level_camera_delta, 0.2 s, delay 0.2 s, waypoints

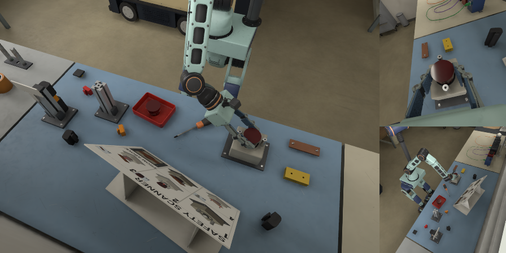R 205 666 384, 71 64 -28, -37 1 -93, 57. Base. Camera 1573, 0 84 53, 100 0 0

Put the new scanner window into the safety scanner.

R500503500500500500524 B500500500
